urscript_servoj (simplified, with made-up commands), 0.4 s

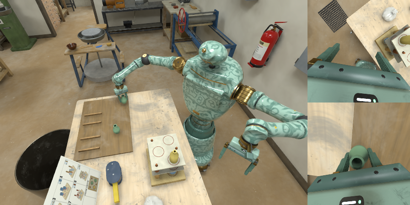R joints 60 80 -70 70 130 -83 -67, 425 -577 819, 8 25 -97, 96 -28 0, 52. L joints 140 75 -113 116 124 -103 77, 476 382 1083, 35 2 -94, 9 -100 1, 110. Torso joints 280. Base. Camera 950 353 1828, -49 -50 -72, -70 71 -3
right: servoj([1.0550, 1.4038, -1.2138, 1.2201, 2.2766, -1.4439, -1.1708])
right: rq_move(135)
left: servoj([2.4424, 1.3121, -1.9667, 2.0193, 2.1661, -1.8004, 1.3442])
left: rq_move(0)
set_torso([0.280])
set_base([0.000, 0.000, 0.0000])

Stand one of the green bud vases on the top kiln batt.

right: servoj([1.1331, 1.3856, -1.1767, 1.5227, 2.1663, -1.4941, -0.7932])
right: rq_move(149)
set_base([0.000, 0.000, -0.0003])
